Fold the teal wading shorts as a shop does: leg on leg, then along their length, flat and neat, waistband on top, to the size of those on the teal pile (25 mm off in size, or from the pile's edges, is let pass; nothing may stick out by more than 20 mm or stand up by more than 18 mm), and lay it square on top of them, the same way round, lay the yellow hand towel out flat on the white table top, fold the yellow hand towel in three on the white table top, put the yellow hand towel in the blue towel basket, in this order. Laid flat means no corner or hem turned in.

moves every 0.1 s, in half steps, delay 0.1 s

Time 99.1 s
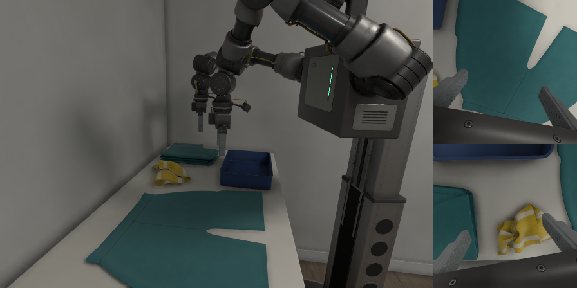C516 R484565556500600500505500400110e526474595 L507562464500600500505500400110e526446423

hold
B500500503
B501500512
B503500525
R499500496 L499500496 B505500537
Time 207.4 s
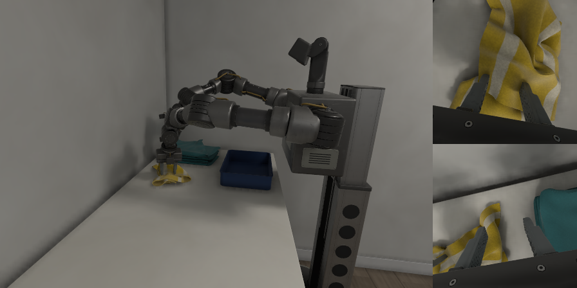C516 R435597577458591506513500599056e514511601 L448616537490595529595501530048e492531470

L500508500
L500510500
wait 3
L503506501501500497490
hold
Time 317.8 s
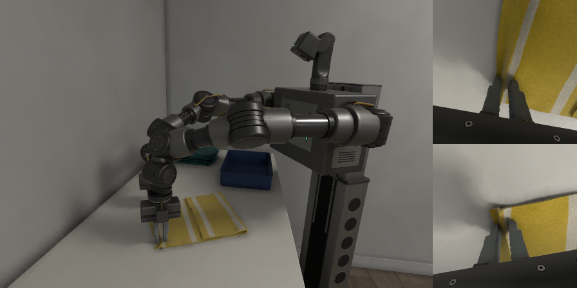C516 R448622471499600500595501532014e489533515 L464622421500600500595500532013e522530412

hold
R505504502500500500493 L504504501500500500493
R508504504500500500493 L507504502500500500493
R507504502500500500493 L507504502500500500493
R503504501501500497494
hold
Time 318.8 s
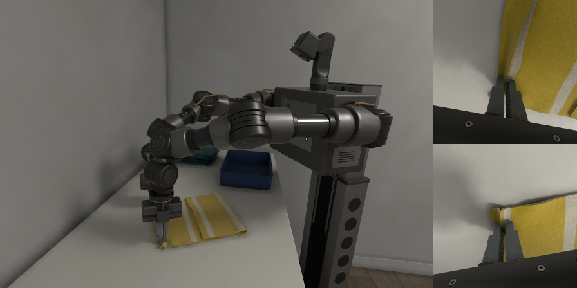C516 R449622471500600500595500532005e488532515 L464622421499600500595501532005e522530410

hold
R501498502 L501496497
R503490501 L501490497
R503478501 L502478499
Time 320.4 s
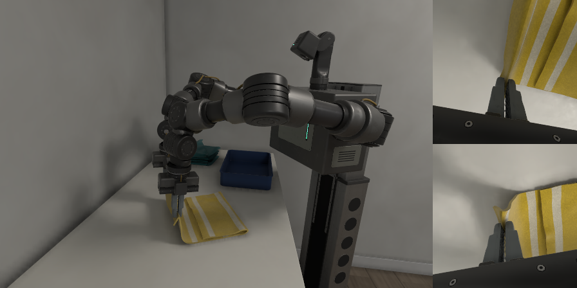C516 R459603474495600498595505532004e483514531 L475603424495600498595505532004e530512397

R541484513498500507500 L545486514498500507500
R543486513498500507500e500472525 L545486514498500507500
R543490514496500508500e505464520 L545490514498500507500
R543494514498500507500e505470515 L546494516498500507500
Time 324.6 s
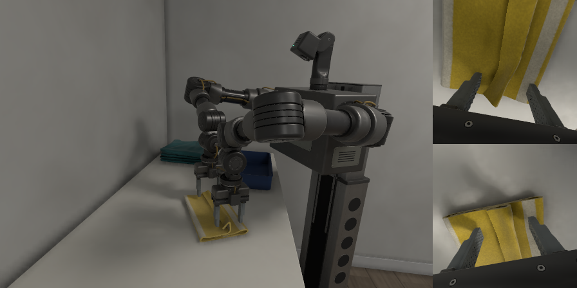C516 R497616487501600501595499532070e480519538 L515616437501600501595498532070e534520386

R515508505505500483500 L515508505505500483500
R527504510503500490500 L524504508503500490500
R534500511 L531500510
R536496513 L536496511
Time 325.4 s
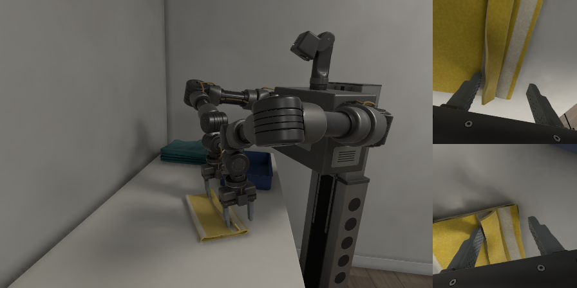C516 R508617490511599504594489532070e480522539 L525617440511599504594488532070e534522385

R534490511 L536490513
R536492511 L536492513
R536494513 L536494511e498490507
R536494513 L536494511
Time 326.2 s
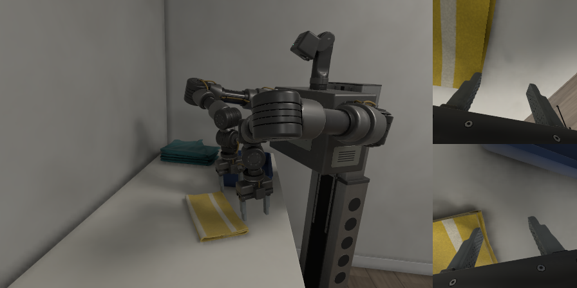C516 R521613495511599504594489532070e480520537 L538613445511599504594488532070e534520387

R508466504498500507500 L510466503498500507500
R503466501496500508500 L501466502498500507500
R500470500496500508500 L498470501496500508500
R497476499498500507500e508466497 L497476499
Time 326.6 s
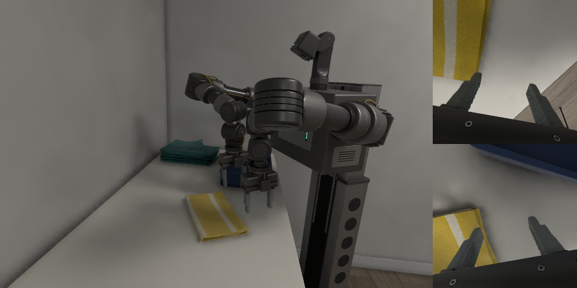C516 R523607496506600502595494532070e482514536 L540607446506600503595493532070e534514388

R497482499 L497484499498500505500
L499492498
hold
hold
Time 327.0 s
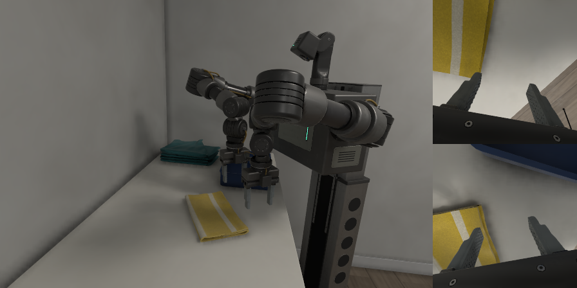C516 R523604495503600502595496532070e483509535 L540604445503600501595497532070e534510389

hold
hold
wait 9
R497498499498494501482 L498498501500496500482
R493496498499490503500 L493496498500490500500
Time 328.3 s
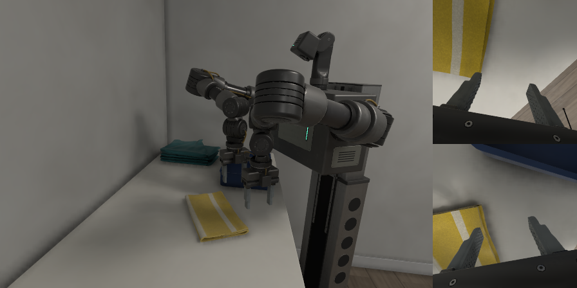C516 R522604495504600502595496532070e483509535 L540604445503600501595497532070e534510389

R489494498499484503500 L489494498501482502500
R486494496499478503500 L485494495499478503500
R483494493498472501500 L483494493499472503500
R481494494499468503500 L478494493499468503500
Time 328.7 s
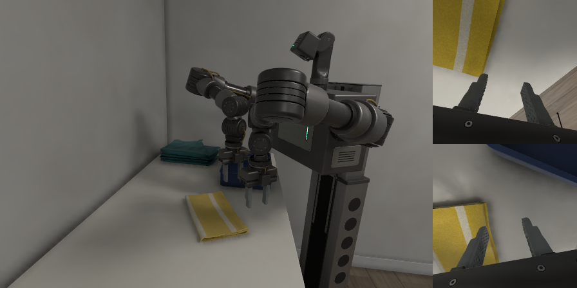C516 R521603495502600501592498539052e483509536 L538603445503600501592497540052e535509388

R479494495499466503500 L476494493499466503500
R478494493499468503500 L478494493499468503500
R480496492499468503500 L479496495498468501500e502490499
R481496494501468502500 L479496495498468501500
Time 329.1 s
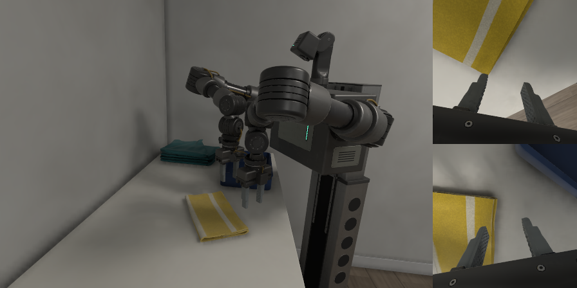C516 R517602494501600500581499558052e483508538 L534602444501600501581499558052e536508387

R481498494500468500500 L479498495498468501500
R478498493500468500500 L480498492501468502500
R478500493500468500500 L480500492501468502500
R480500492500468500500 L478500493500468500500
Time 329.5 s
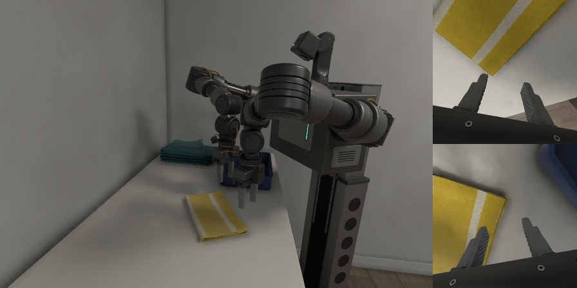C516 R513601492500600500564500577052e483508539 L529601442500600500564500577052e536507387

R483500493500468500500 L481500494500468500500
R481502494498468501500 L479502495500468500500
R481502494498468501500e501494504 L481502494500468500500
R480502492500468500500 L481502494500468500500
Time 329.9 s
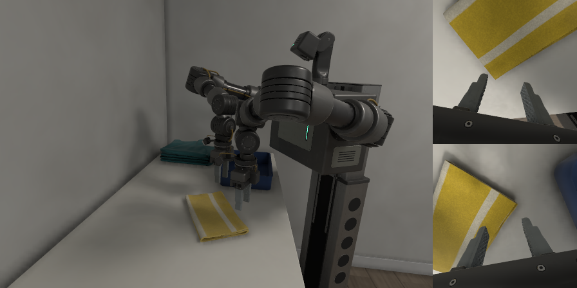C516 R509602491500600500548500588052e482508540 L526601441500600500548500587052e537508386

R482502491500468500500 L481502494500468500500
R483504493500468500500 L481504494500466500500
R483504493500466500500 L481506494500466500500
R481504494500466500500 L482506496500466500500e499500503
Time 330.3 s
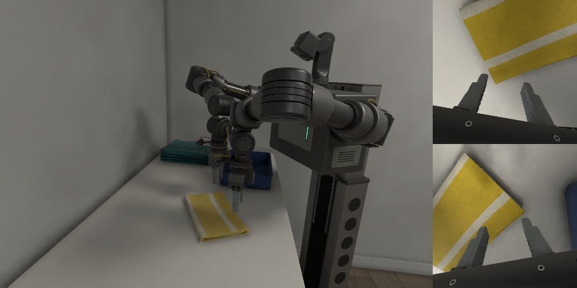C516 R505602489500600500525500597052e483507540 L521602440500600500525500597052e537509386

R480506492500466500500 L481506494498468501500
R480506492499468503500 L479504495498468501500
R480508492499466503500 L478508493500466500500
R478512491500466500500 L476512493501464502500
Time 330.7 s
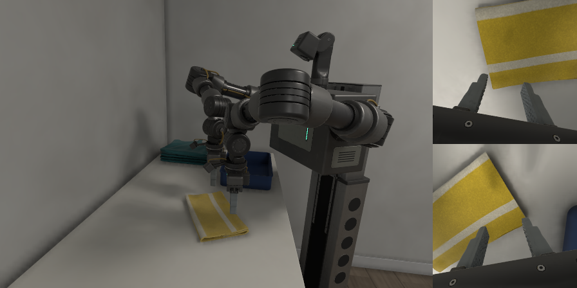C516 R501603488500600500502500600052e482508540 L517603439500600500503500600052e536510386

R475520490500462500500 L474520492501462502500
R473528490500462500500 L471528491500462500500
R478536493500468500500 L476536492500470500500
R483540495500480500500 L483540495500480500500
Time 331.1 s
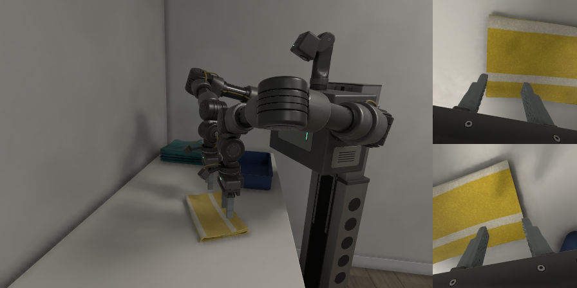C516 R497606486500600500480500598052e482510539 L513606437500600500480500598052e535514386

R492540496500490500500 L491542499500490500500
R497538499e497520492 L496538499
R500532500 L500532500
R500524500 L502524499
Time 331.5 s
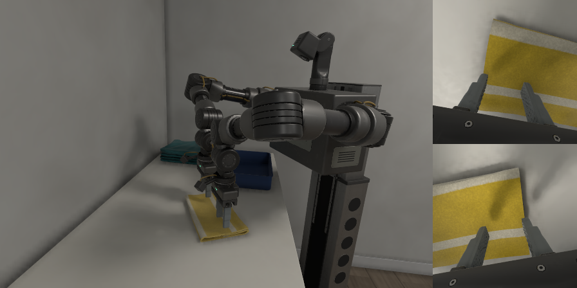C516 R494615485500600500468500595052e481516537 L510615436501600500468500595052e534520387

R500514500
hold
hold
hold
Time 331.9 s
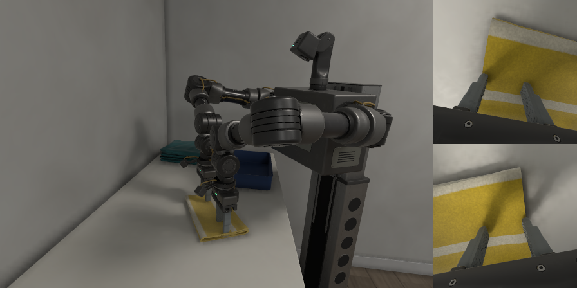C516 R494618485500600500468500595052e481518536 L510618436500600500468500595052e533523387

R500502500 L500504500
R500506500 L500508500
R500510500 L500510500
R500510500 L500508500
R502508499 L500508500
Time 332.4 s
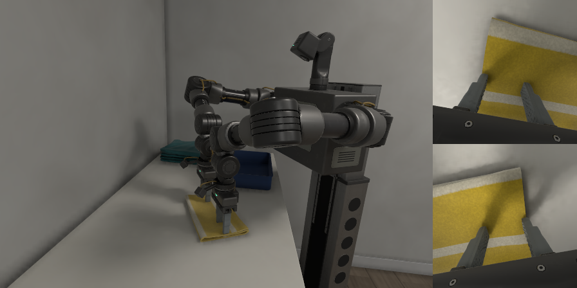C516 R494619485500600500468500595052e481519536 L510619436500600500468500595052e533524387

R502508499 L500508500
hold
L500504500
hold
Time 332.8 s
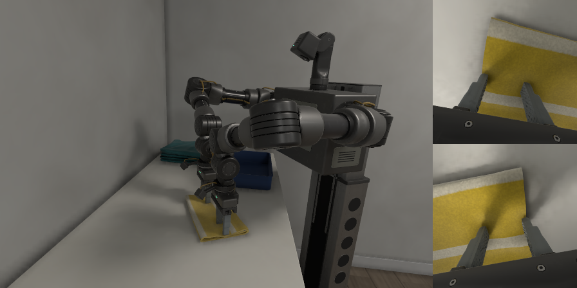C516 R494620485500600500468500595052e481520536 L510620436500600500468500595052e533525387

hold
R501504497500500500490 L498504505500500500490
R504506492 L497504510
L497504510
hold
L500504500500500500497
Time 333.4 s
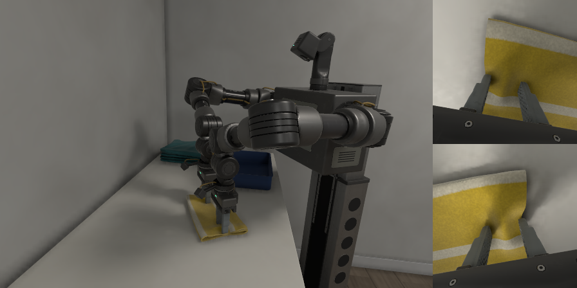C516 R495621484500600500468500595042e481520535 L510621437500600500468500595043e532525388

hold
hold
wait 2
R502504493500500500490 L499504503500500500490
R503504490 L496504508
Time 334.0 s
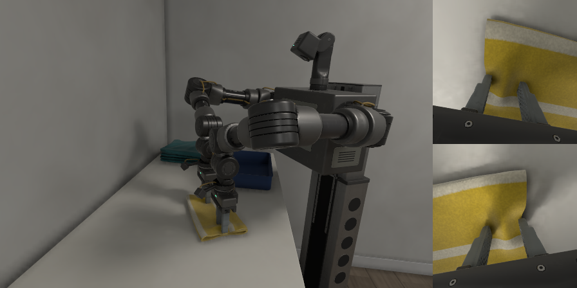C516 R495621484500600500468500595042e481520535 L510621438500600500468500595040e532525388

hold
R501504496
R498504501500500500497
hold
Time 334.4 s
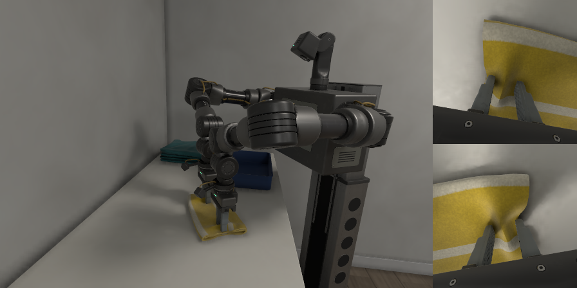C516 R495621483500600500468500595033e482520533 L509621438500600500468500595031e532525389

R498504501
hold
hold
R501506496500500500490 L498504507500500500490
R502506493 L497504510
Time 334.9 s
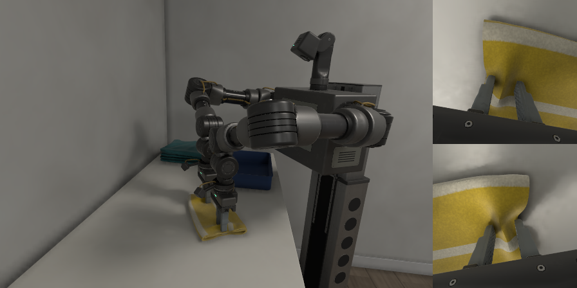C516 R495620483500600500468500595025e482520533 L509621438500600500468500595031e532525389

R502506493 L496504508
hold
hold
hold
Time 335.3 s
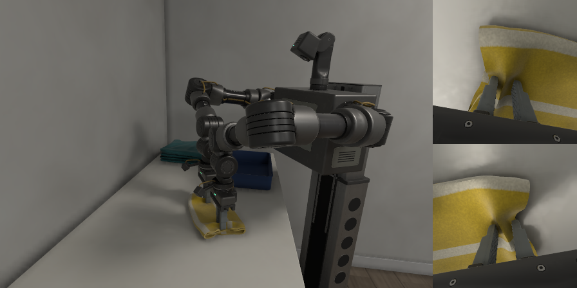C516 R496620482499600500468500595023e482520532 L509620440500600500468500595022e531525390

hold
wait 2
R501504496499500498490 L499504503500500500490
R500504494499500498490 L498504505500500500490
R500506494500500500490 L498504505500500500490
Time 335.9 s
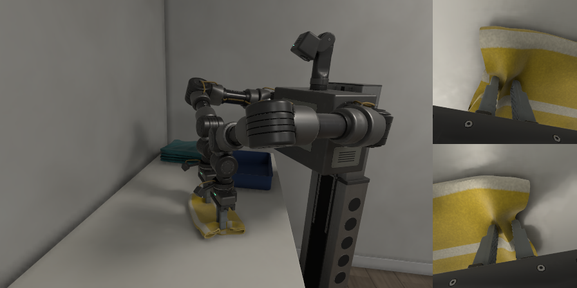C516 R496620481500600500468500595022e482520532 L509620440500600500468500595016e531525390

R501506496500500500491 L498506501500500500492
R501506497500500500492 L498506501500500500493
R499506498499500498493 L498506501500500500493
R500506500499500498493 L498506501499500498494
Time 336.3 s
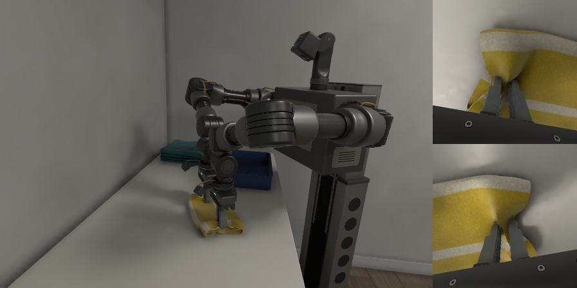C516 R496620481499600500468500595014e482520532 L509620441499600500468500595012e531525390

R499506498500500500493
L499506498
hold
hold
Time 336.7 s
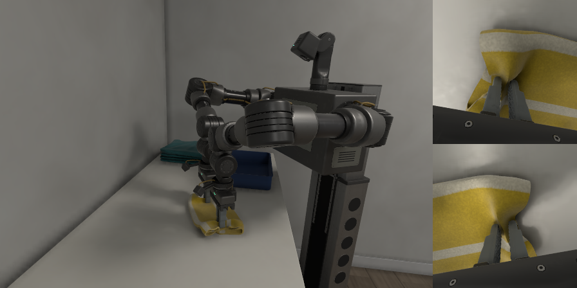C516 R496620481499600500468499595013e482520531 L509620441500600500468500595012e531525391

hold
R500500500499502498500 L499500498500502500500
R500492500499504498500 L499492498502504499500
R499482498 L500482500e504480494
R499472498 L500472500503502501500e507476491
R500462500498500501500 L500462500503500503495e511470488
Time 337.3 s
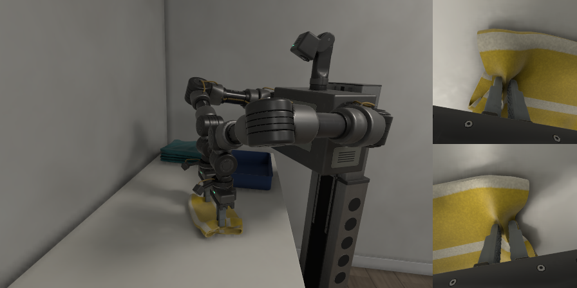C516 R496619481500600500470500595013e482519532 L508619441500600501470499595010e531523390

R501456502 L503456501505498502495
R499452503497498499500 L501454504504498501495
R497454503499496498500 L502454506504496501500
R494456506497494499500 L505456509504494501500
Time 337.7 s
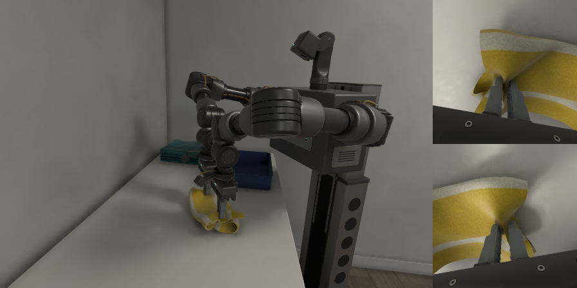C516 R496611481500600499469501595013e482513534 L509611441499600504469496595009e533518388

R493456509497490499500 L507456513505490502500
R493456509497488499500 L510458516505488502500
R493458511499486498500 L510458518505486502500
R491460510499486498500 L509458520504486501500
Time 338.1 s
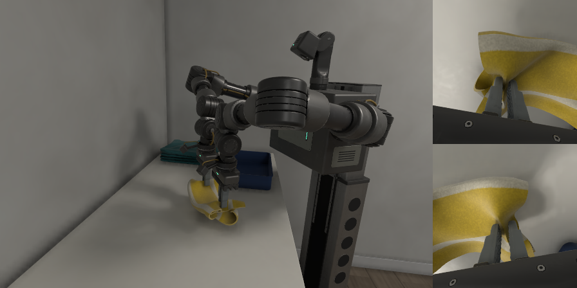C516 R494602482501600497464503593013e483507539 L510602443497600506464493593009e535513386

R489462512500484500500 L509460520504484501500
R488462513500482500500 L511464524504482501500
R488464515500480500500 L512466528505480502500
R486468515500478500500e509468520 L513470531504480501500
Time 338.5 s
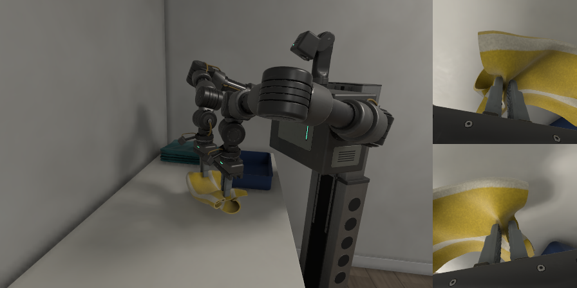C516 R493595484501600497456503590013e484501543 L511595446495600509456490589009e537508387

R486472515500478500500 L514470533503478501500e498474518
R484474516500476500500 L515474535503478501500e496472525
R487476517500476500500 L513476538503478501500
R486480515500478500500 L513480536503478501500
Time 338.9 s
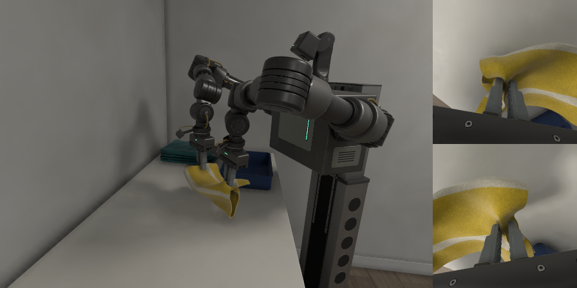C516 R490588488502600497442503581012e485496547 L514588453492599510442487581009e536503390

R488486513500480500500 L509484531502480499500
R491490510500484500500 L508490523500484500500
R494492506500488500500 L506492517500488500500
L503496509
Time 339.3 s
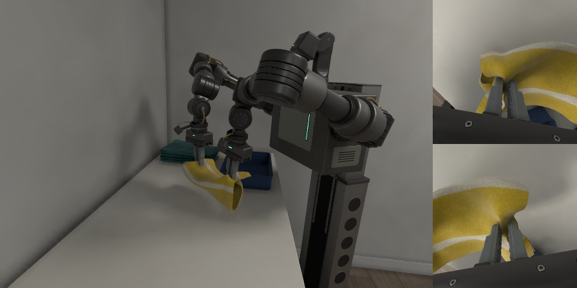C516 R487585490502600497431503573012e486494550 L516585459491599510432486572009e535500395

L501498504
hold
R500500500
hold
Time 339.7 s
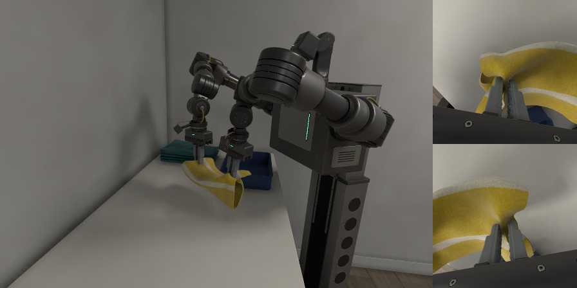C516 R487585491503600498430503571012e486493550 L517585461490599510431486571009e534500396

L500500500500498500500
hold
R500496500 L500496500
R500484500e500484500 L500484500e500484500
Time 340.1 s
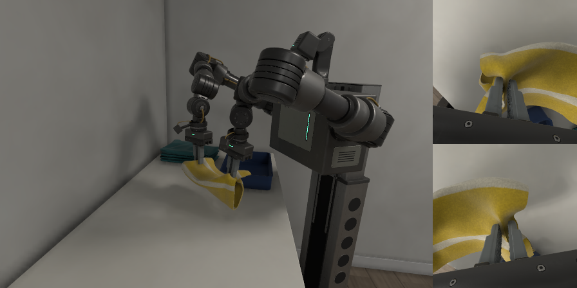C516 R487585491503600498430503571012e486493550 L517585461490599510430486570009e534500396

R500466500e500466500 L500466500e500466500
R503450501e501452502 L500450500e502452499
R503444501e503448503 L503444501e504448499
R502450499e503452501 L503450501e502452499
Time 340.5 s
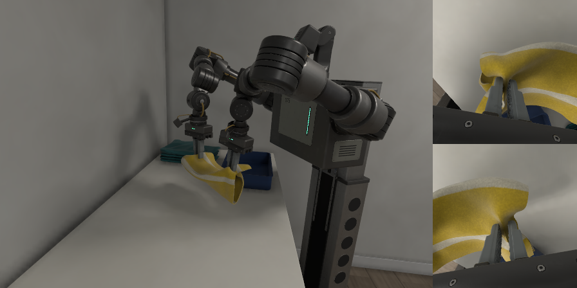C516 R487577491503600498430504571012e486488551 L517577461490599510430486570009e534494396

R500456500e500456500 L500456500e500456500
R500458500e498458501 L499458498e499458498
R498456501e498456501 L500458500e499458498
R500464500e497462499 L502466499e496462499
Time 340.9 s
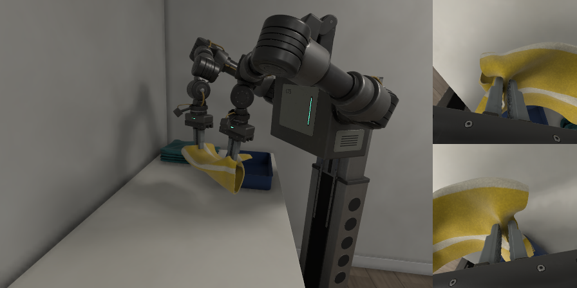C516 R487568491503600498430504571012e486478551 L517568461490599510430486570009e535485396

R500480500e497474499 L501480502e494476502
hold
hold
L499498498
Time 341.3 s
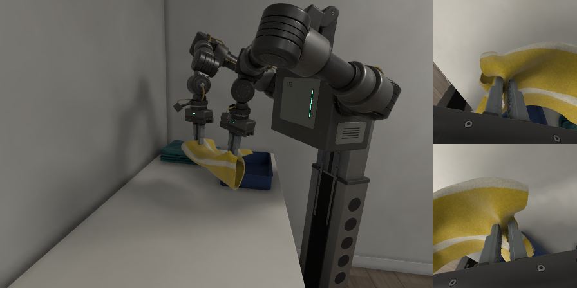C516 R487565491503600498430503571012e486473550 L517565461490599510430486570009e534480396

hold
hold
B500500499
B500500492
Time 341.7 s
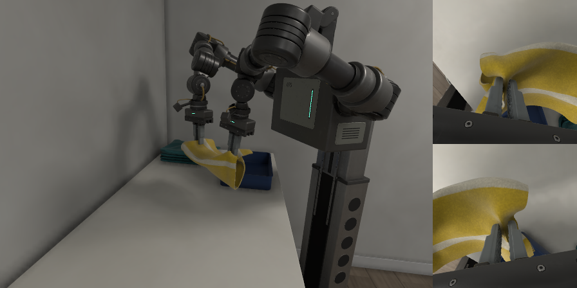C516 R487565491503600498430503571012e486473550 L517565461490599510430486570009e534480396

B500500481
L499500503 B500500469
R500498506 B500500458
L499498504 B500500447
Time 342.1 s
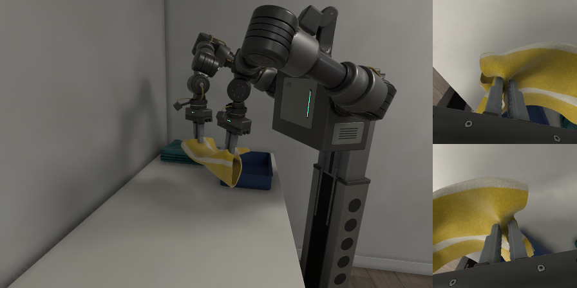C516 R486565498502600498434503575012e488473556 L514565466491599511435486574009e529480400

B500500438
R501500502 L501498504500502500500 B500500431
B500500427
R501500502500502500500 L501500502 B500500422
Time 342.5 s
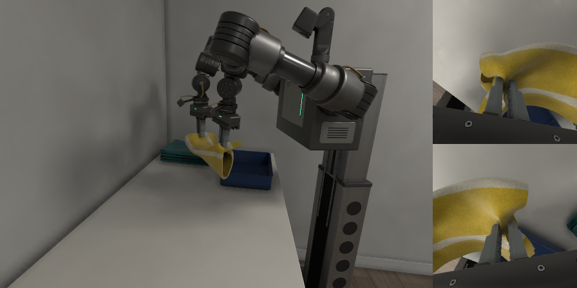C516 R487565522502600497449503586012e500473577 L509565485493599512450486585008e512480416

B500500421
B500500421
B500500423
B500500427
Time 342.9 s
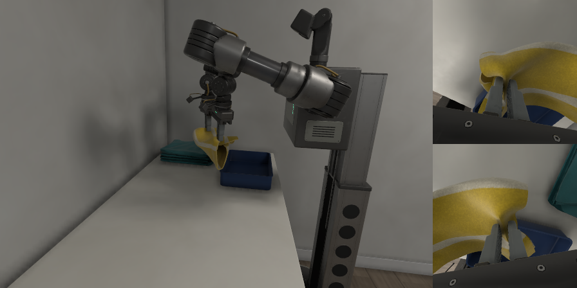C516 R495565550501600497471504596012e519473601 L507565510496599513471486595008e494480441

B500500433
R501498497 B500500441
B500500451
B500500461
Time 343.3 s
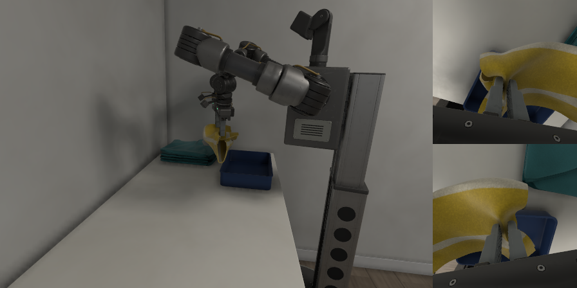C516 R505565571500600496490504599011e540473617 L510565529499599514490486599008e483480465

R499500496 L501500496 B500500472
B500500484
R497500497 L498500494 B497500491
B486500484
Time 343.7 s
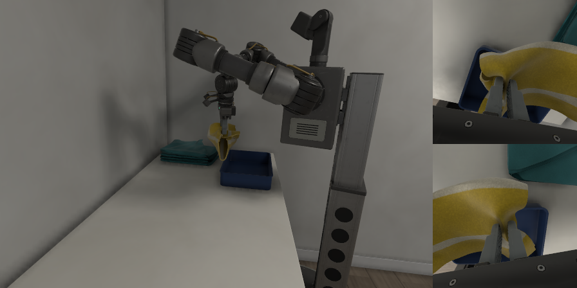C516 R511565578500600496497504600011e551473622 L512565536500599514497486599008e480480476

R501498497 L501498497 B471501468
R512494498 L511494500 B458502452
R519492500 B454502447
R515494501 B457502451
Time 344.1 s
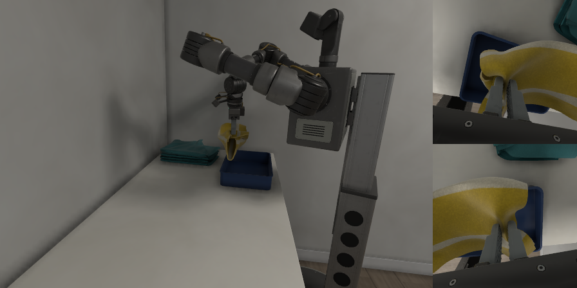C516 R530565582501600496508504600011e570473621 L526565540502599514507486599008e488480482

B469501465
R487504498 B485500485
L481508500
R485506501
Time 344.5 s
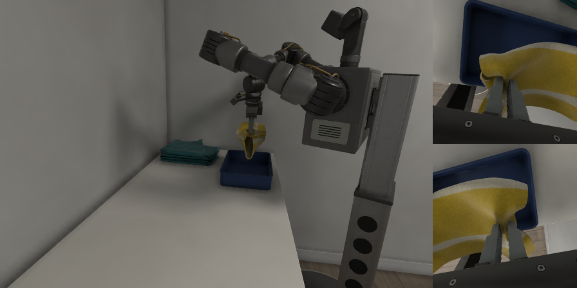C516 R548564583499600497516504599011e595473619 L541564541502599514516486598008e498480490

hold
L508496499
hold
hold
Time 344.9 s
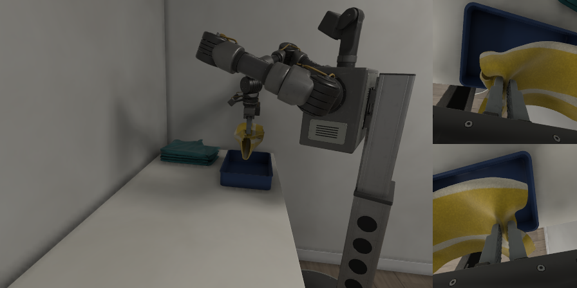C516 R547565583500600496516504599011e594473619 L540565541503599514516486598008e498480489

hold
hold
hold
hold
